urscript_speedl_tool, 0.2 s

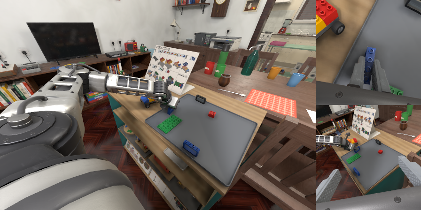R 309 48 24, -17 38 91, 98 -4 21, 110. L 77 388 518, 34 79 52, 84 0 -55, 14. Base. Head 46 36. Camera 429, 0 59 81, 100 0 0

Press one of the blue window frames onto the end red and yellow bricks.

speedl(in_tool([0.000, 0.000, 0.000, 0.00, 0.00, 0.00]), a=5) # right
rq_move(0) # right
speedl(in_tool([0.018, -0.002, -0.020, 0.00, 0.00, 0.00]), a=5) # left
rq_move(255) # left
set_base([0.000, 0.000, 0.00])
set_head([0.00, 0.00])
